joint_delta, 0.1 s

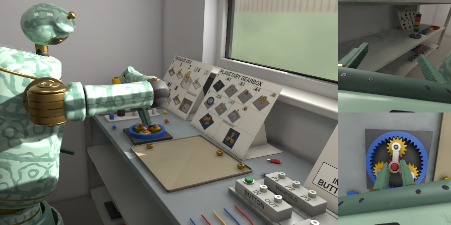R joints 106 2 -92 91 -143 102 48, 547 77 827, 34 6 -94, 19 -98 1, 24. L joints -33 20 20 88 164 -89 59, 232 310 607, 69 -72 -7, -71 -66 -25, 110. Torso joints 163. Base. Camera 24 -1100 1276, 45 84 -30, 88 -47 1

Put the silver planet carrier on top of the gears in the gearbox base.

R491499495498494493504476 B500500500
